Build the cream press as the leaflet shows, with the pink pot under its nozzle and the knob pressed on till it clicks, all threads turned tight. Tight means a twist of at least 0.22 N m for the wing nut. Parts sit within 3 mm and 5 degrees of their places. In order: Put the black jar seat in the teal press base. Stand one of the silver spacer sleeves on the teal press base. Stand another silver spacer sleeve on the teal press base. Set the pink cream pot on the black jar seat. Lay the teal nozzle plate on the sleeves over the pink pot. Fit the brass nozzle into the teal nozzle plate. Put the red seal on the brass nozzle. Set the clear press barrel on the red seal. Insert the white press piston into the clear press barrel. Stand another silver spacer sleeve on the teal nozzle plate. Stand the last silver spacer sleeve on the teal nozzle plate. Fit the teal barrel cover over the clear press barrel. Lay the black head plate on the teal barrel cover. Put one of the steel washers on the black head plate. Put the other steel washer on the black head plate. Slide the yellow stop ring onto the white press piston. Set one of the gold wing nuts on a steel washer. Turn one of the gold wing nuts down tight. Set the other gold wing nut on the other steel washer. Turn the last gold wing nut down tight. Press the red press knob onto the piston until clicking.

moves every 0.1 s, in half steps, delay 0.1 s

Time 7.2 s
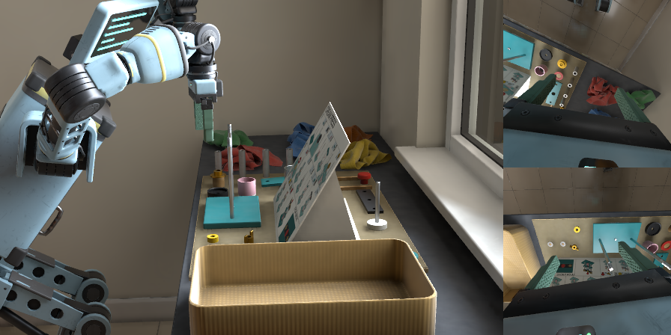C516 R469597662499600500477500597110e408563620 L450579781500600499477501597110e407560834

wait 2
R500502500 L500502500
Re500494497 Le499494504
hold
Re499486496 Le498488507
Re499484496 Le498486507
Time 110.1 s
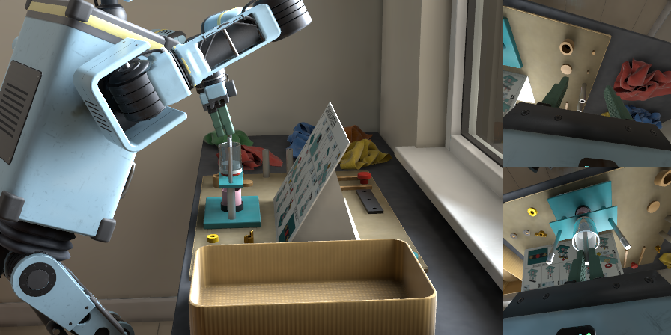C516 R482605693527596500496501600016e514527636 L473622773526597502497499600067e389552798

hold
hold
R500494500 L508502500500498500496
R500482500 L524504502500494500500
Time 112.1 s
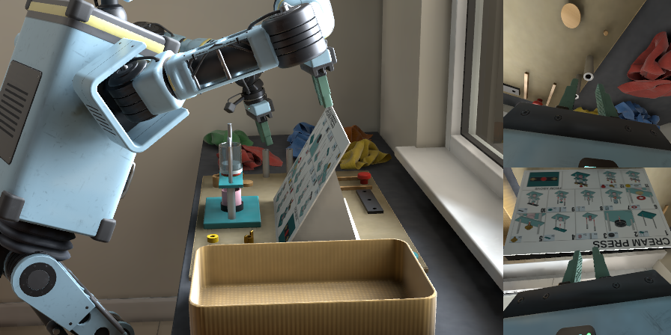C516 R543583661525597505477501597021e517534582 L506631777524597508471499596034e420556787

R580550456500492500500
R571560461500490500500
R556558468
R538544479500496497500
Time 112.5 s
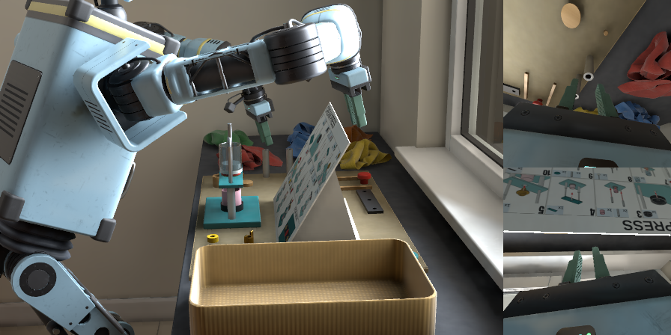C516 R559595653524597506470501595021e517542577 L506631777524597508471499596034e420556787

R521524488
R507510496
hold
hold
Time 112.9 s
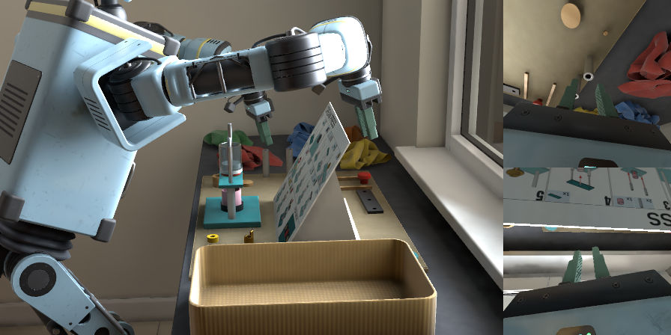C516 R561598652525597507470501595021e517544576 L506631777524597508471499596034e420556787

L500508500500500497500
L500516500
L499526501
L501530501
L500536500
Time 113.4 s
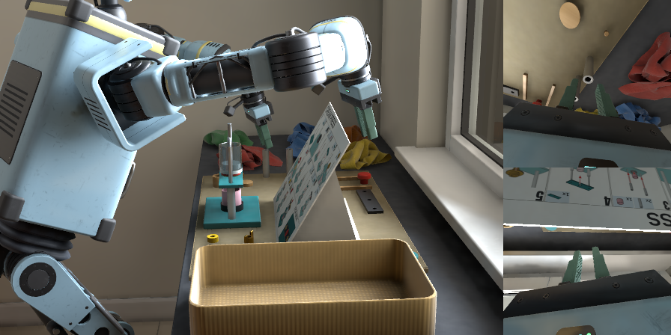C516 R561598652525597507470501595021e517544576 L506635777525596508471500596034e421559787

L500534500
L500526500
L500518500
hold
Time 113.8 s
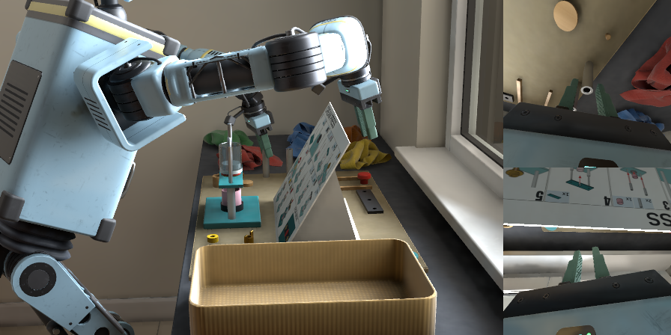C516 R561598652525597507470501595021e517544576 L506642777525596508471500596034e421562786

hold
L500500500500500500477
hold
hold
